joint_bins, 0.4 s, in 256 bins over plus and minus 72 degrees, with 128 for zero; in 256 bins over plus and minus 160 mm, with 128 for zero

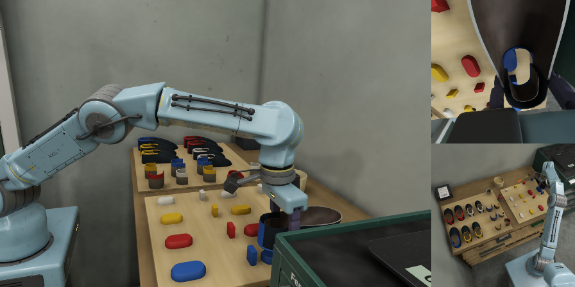R joints 39 51 21 49 -42 93 -52, 643 -346 104, 9 0 -100, 1 -100 1, 58. Torso joints 344. Camera 357 -820 416, 29 92 -28, 96 -29 3

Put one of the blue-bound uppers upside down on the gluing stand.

126 127 128 131 129 124 132 195 128
